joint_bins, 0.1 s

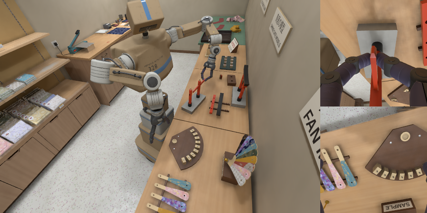R joints -49 136 44 98 -71 26 47, 399 -390 251, 0 0 -100, 0 100 0, 126, tips 0 -74 146, 0 74 147. L joints 106 56 -118 111 -59 19 -37, 342 279 159, -7 -36 -93, 100 -5 -6, 0, tips 0 9 145, 0 -8 146. Torso joints 572. Base. Camera 733 -722 885, -49 53 -70, 79 61 -10

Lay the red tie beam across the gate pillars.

128 128 128 128 128 128 128 255 128 128 128 128 128 128 127 126 130 130 129 126 132 0 128 128 128 128 128 128 128 128 128 128
